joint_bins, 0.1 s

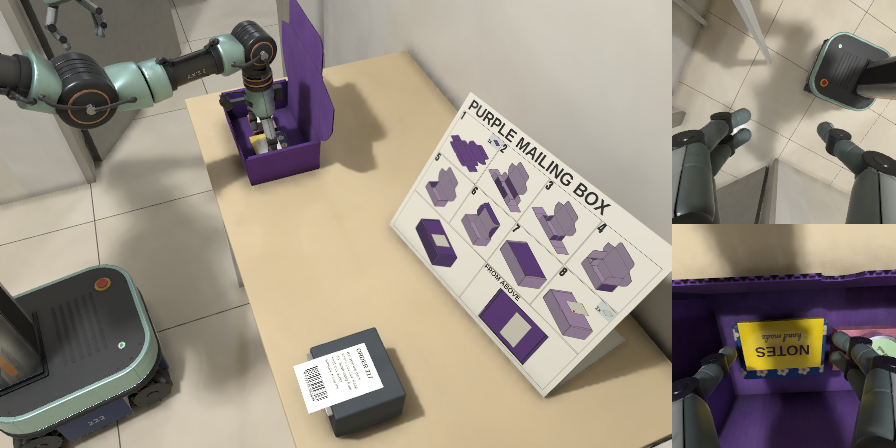R joints 45 -7 46 -4 -91 -78, 637 -169 841, 1 1 -100, 14 99 1, 99, tips 0 -59 145, 12 57 147, -12 58 147. L joints -7 44 129 55 -103 49, 364 295 931, 6 -18 -98, -95 -32 0, 69, tips 0 44 145, 12 -42 147, -12 -42 147. Torso joints 752. Base. Camera 339 -1052 1623, 31 57 -76, 88 -48 -1

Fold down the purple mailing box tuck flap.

127 128 133 128 123 128 202 128 128 128 128 128 128 128 128 128 130 126 123 138 132 121 146 128 128 128 128 128 128 128 128 128 128 128 128 128
